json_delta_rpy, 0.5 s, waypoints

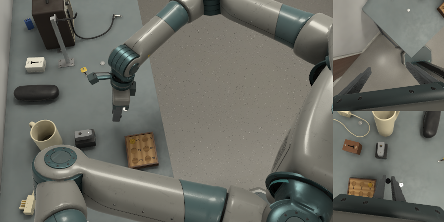R 639 4 891, 16 14 -98, 57 -82 -3, 19. L 229 531 1098, 0 0 -100, 0 -100 0, 128. Base. Camera 178 484 1909, 27 -47 -84, -88 -47 -1

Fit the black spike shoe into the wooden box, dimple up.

{"right": {"position": {"x": -126.1, "y": 62.3, "z": -5.6}, "rotation": {"roll": -4.2, "pitch": 8.8, "yaw": 2.6}, "grip": 0.13}, "left": {"position": {"x": 0.0, "y": 0.1, "z": -0.1}, "rotation": {"roll": 0.0, "pitch": -0.1, "yaw": 0.0}}, "base": {"forward": -0.1, "left": 0.1, "turn_left": 0.0}}
